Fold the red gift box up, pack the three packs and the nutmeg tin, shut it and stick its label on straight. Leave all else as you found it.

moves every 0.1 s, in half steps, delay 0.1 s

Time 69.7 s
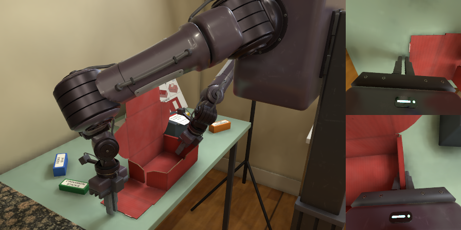C523 R507656520457587525550500586009e578546551 L456657433503600495555502583007e464547374

hold
L502500500
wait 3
L502498500
hold
L502498500
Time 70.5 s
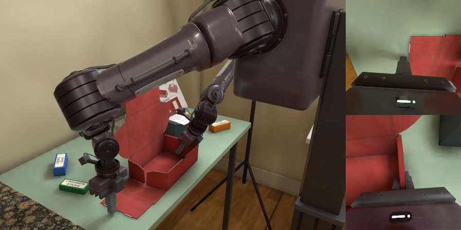C523 R507656520457587525550500586009e578546551 L456658433503600495555502584000e464547375

hold
hold
R500510500501502504495 L501510504
L502518509
L503512507
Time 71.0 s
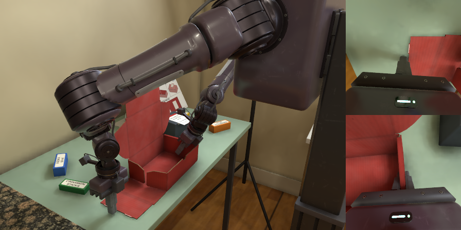C523 R507656520457587525550500586009e578546551 L456659433503600495555502584000e464548375

L505504507
L506504509
L508502512
hold
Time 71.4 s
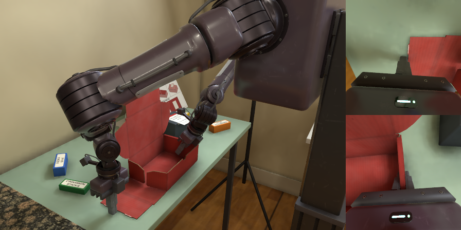C523 R507656520457587525550500586009e578546551 L456659434503600495554503584000e464549376

L505500507502502500500
L505498507510502510500
L505494507519500518500
L507488507527500519500
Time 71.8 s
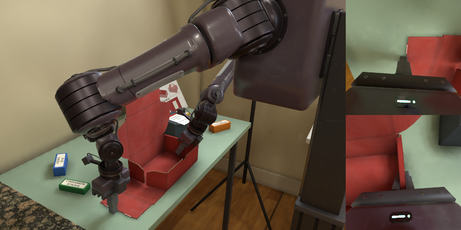C523 R507656520457587525551500586009e579546551 L457659435497600499555502584000e465549375

L507484507531500518500
L509480508533500506500
L510478510532500492500
L510476514531498486500
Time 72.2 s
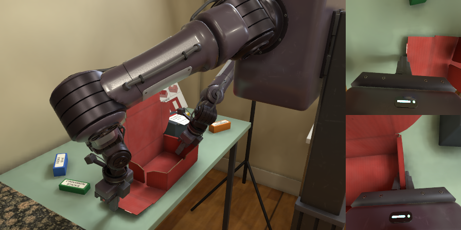C523 R507656520457587525550500586009e578546551 L457656435489597521554488583000e468544361

L511474518530498483500
L514472523526500481500
L517474526523502478500e499488494
L521476530517504477500
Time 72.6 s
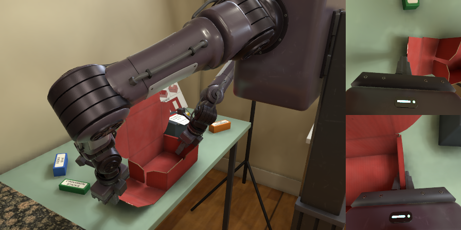C523 R507656520457587525551500586009e579546551 L458651438501592539549465580000e471540353

L524480535511506476500
L525486539505506476500
L527492542502506478500
L523508539499506484500
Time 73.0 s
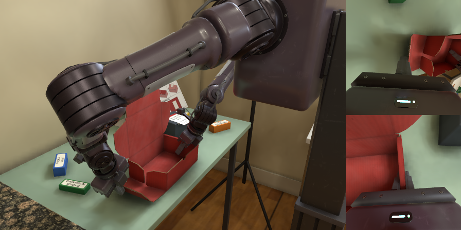C523 R507656520457587525551500586009e579546551 L463647444518588545545452576000e469540356

L519526530498506491500
L518536524499504496500
L512540512
L507526507
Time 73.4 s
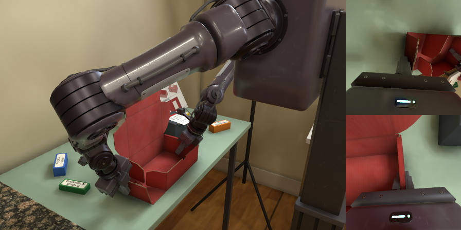C523 R507656520457587525551500586009e579546551 L465653449525587543544451575000e467545363

hold
L505490505
L507472507
L510462514
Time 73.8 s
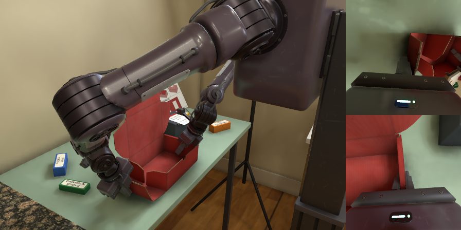C523 R507656520457587525551500586009e579546551 L466653451525587543544450575000e467547365

L511458518500500500515
L511458518505500497500e497484493
L508462514511500494537e498484491
R500510500504500503500 L503466505514500492500
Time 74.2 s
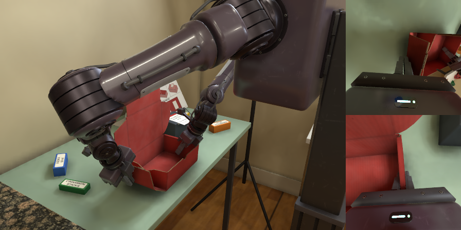C523 R507656520457587525551501586009e579546551 L468645454526585545543448574010e467544363

L500468498512500492540
L501474496509500494528
L504482503509500496524
L509496516
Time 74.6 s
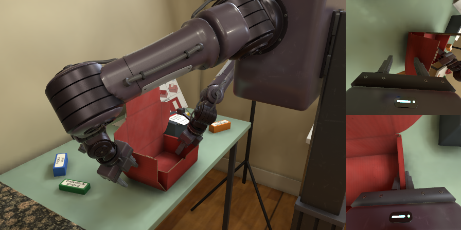C523 R507656520457587525551500586009e578546551 L468639453530580552540440569065e468541359

R500510500 L515508527
L518516532
L519520530
L519520530
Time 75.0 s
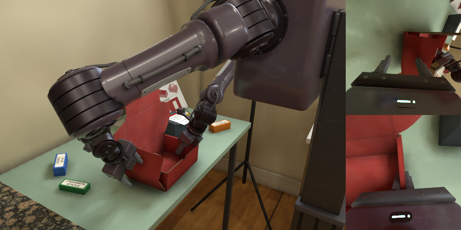C523 R507656520457587525551500586009e578547551 L471640459531579553540438568070e467543361

L520516532498500502497
L522508535487500506500
L522502535477500512491
L522496535472500517500
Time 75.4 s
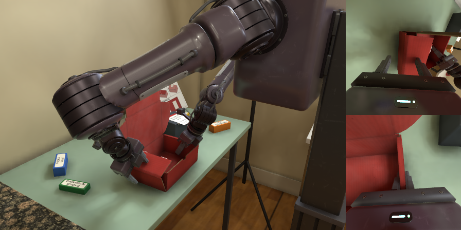C523 R507656520457587526551500586009e578547551 L475643466529583548541444572062e466547367

L520494532470500517495
L517496528475500515500e484502572
L514498523479500512500
L508500514486500508500
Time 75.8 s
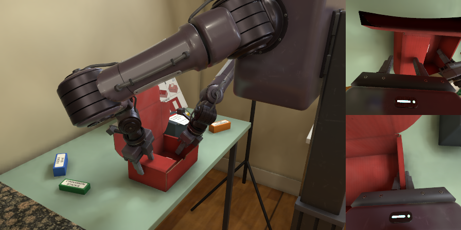C523 R507656520457587525551500586009e578547551 L479642473518593531547464581056e463548381

L505500507493500503500
L504500503498500502500
hold
hold
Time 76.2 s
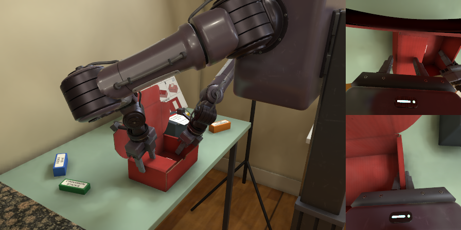C523 R507656520457587525551500586009e578546551 L480642474515595527548469582056e462549387

hold
L501506504498498510506
L502512509498496522500
L503516505497496528500
L502518498496496530492
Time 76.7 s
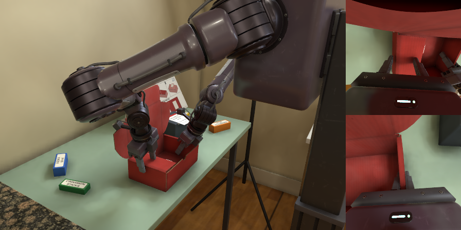C523 R507656520457587525551500586009e578546551 L480643475507596527549473583061e463549388

L499518496494496531500
L499518496494496533486
L499518496492496533500
L499518496488498532483e511518551
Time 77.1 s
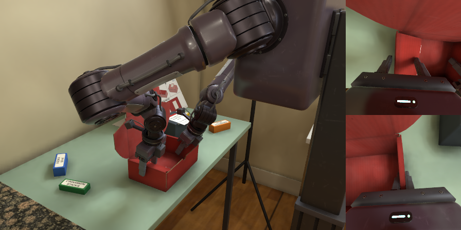C523 R507656520457587525551500586009e578546551 L480647475483596523551488585062e464553393

L495518493487500534500
L494518491487502534497e525532541
L494518489487502534500e533544529
L496514489488502530490e535544519
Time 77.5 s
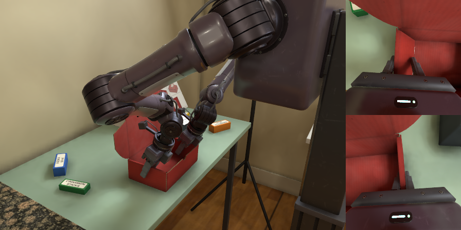C523 R507656520457587525551500586009e578547551 L479651474459590515551509586043e468558403

L496510489492502519460e522528504
L501510494499502506490e507510493
L501510494505500497490e491494482
L501508494512498490490
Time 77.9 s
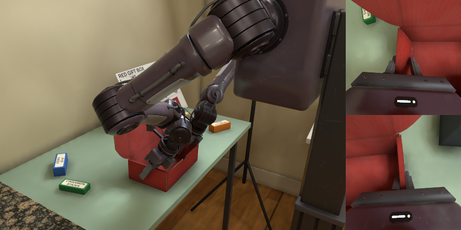C523 R507656520457587525550500586009e578546551 L478652472447584513551519584033e471563403

L503508496519498487490
L504506499521500488490
L498500500514500492478
L500500500
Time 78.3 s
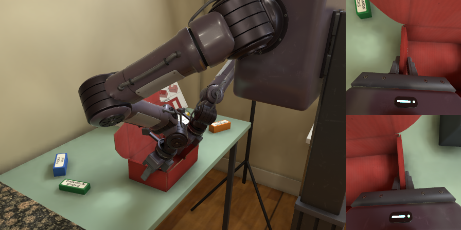C523 R507656520457587525550500586009e578547551 L478652472455586525551502586015e465554397

hold
hold
L502512498500500498497
L501524496
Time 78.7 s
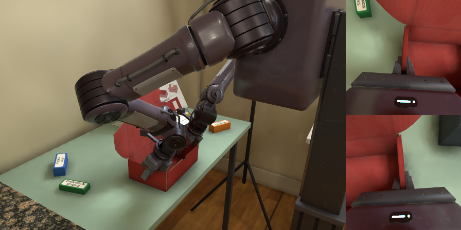C523 R507656520457587525551500586009e578547551 L478652471455585526551501586009e465554397

L501534496
L501542496498502500510e502504519
L499536496500502500503e502502519
L497528495
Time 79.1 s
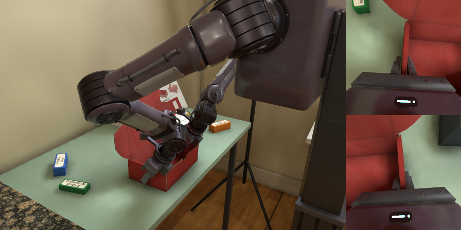C523 R507656520457587525551500586009e578547551 L478656471456586526551500586020e465554398

L495530495
L495532495
hold
L493530497
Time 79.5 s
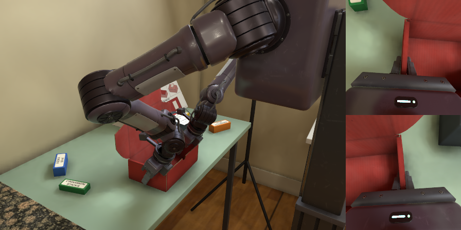C523 R507656520457587525551500586009e578547551 L479656471459587526551499586013e465554398

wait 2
L492520498
L494508501502500509495
hold
L495508503
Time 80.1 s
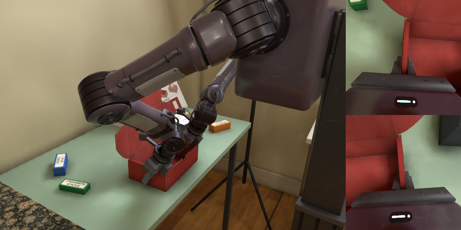C523 R507656520457587525551500586009e578547551 L478656471459588525551500586013e465555397

hold
hold
L497510504503500505497
L497510504503500505497
L498510502503500505497
L498510502503500505497
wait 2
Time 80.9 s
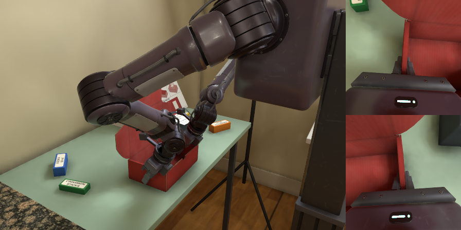C523 R507656520457587525551500586009e578547551 L478656471458587525551500586009e465555397

R500510498503500505510 L497510504503500505507
R500510498503500505507
hold
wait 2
L496510501
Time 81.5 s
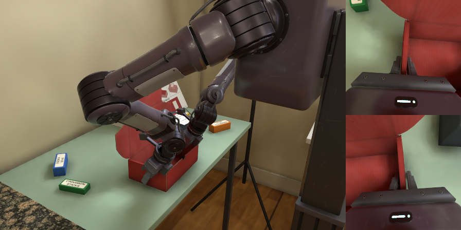C523 R507656520457587525551500586019e578547551 L478656471457587525551500586016e465555397

R498506500 L496506501
R496498501 L496498501
R494484501501500504514e495490503 L496484501501500504514
R494468501 L496470501e494490497
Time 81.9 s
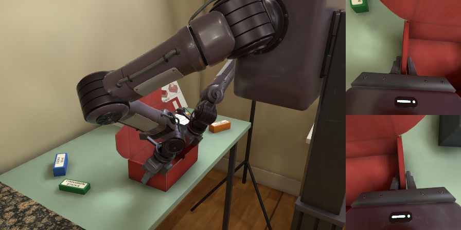C523 R507655521457586525551500586016e578546551 L478655471457587526551500586016e465554397

R500462498502500502524 L498462500502500502524
R502466498 L502466498502500502500
R503460496 L505460497
R503440496502502500500 L505444497
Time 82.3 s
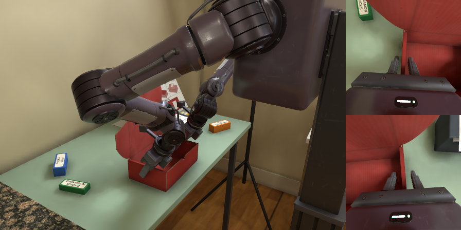C523 R506648521456586526551500586040e580543553 L478648471456586526551500586033e464553395

R509424498502500498510e520472512 L505426495e505506476
R517412495500496498500e524466515 L509412487498498498500e516526469
R531424498503490494500e532466514 L495426462497494493500e519524455
R548454503506478489500e538466513 L473466430494490487500
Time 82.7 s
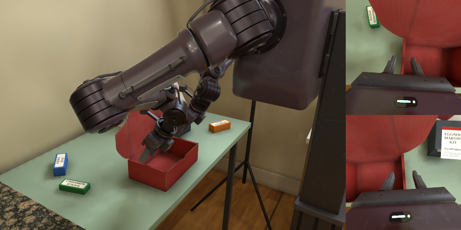C523 R509630520456586526549499587050e586537556 L479631469457587526551499586040e466555388

R556478507509470485500 L458496412491486482500
R558490507509468485500 L448510409490486480500
R557494509509468485500 L440516419490484476524
R559496511509468483500 L426516439490484476500
